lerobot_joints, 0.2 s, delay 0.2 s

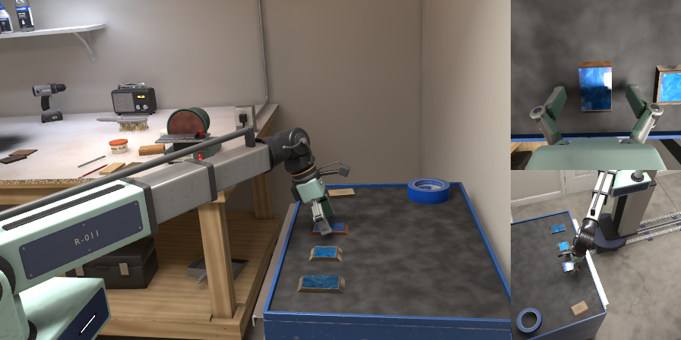R joints -56 91 135 150 -18 -79 57, 548 618 17, 36 0 -93, 0 -100 0, 96. Torso joints 692. Base. Camera 659 -605 590, -22 92 -32, 98 20 -9
{"j1.pos": -56.0, "j2.pos": 90.6, "j3.pos": 134.5, "j4.pos": 150.2, "j5.pos": -17.6, "j6.pos": -79.0, "j7.pos": 57.4, "grip.pos": 100, "t1.pos": 691.6, "forward.pos": 0.0, "left.pos": 0.0, "turn_left.pos": 0.0}

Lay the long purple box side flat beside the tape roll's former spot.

{"j1.pos": -56.4, "j2.pos": 93.5, "j3.pos": 133.8, "j4.pos": 149.4, "j5.pos": -17.5, "j6.pos": -81.9, "j7.pos": 56.9, "grip.pos": 100, "t1.pos": 691.7, "forward.pos": 0.0, "left.pos": 0.0, "turn_left.pos": 0.0}
